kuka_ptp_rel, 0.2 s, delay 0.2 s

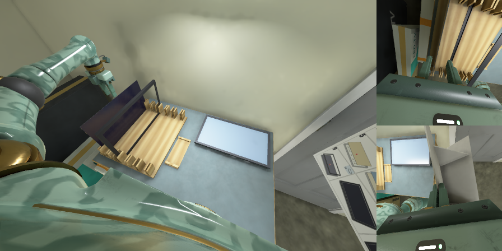R joints 50 114 -39 118 -87 81 -26, 323 -463 457, 39 19 -90, 26 -96 -9, 3. L joints 65 67 -58 58 116 -113 -156, 437 604 277, 0 -3 -100, -1 -100 3, 36. Torso joints 560. Base. Head 22 51. Camera 87 28 680, 58 24 -78, 37 -93 0

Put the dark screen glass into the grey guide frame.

R: PTP_REL {A1 -0.09, A2 -0.09, A3 0.13, A4 -0.01, A5 -0.08, A6 0.05, A7 0.08}
R: GRIP(0.2)
L: PTP_REL {A1 -1.99, A2 -0.79, A3 0.28, A4 -1.66, A5 -1.60, A6 3.00, A7 -2.55}
